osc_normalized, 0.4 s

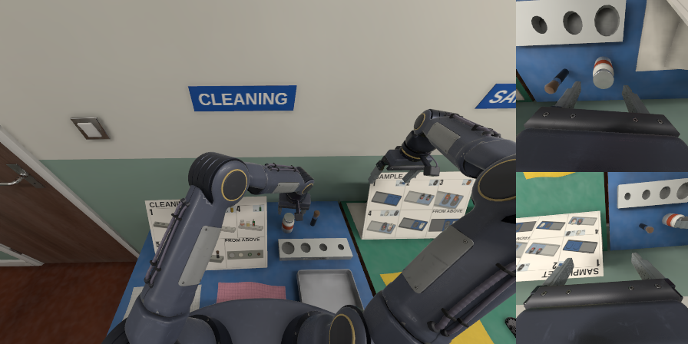R 484 -461 321, 8 0 -100, 0 100 0, 110. L 482 -147 133, 11 -1 -99, 13 99 0, 78. Base. Camera 55 -5 805, 70 -2 -71, -2 -100 0

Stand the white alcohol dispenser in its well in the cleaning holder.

[0.000, 0.000, 0.000, 0.000, 0.000, 0.000, -1.00, -0.005, -0.001, -0.046, 0.000, 0.000, 0.000, -0.42, 0.000, 0.000, 0.000]
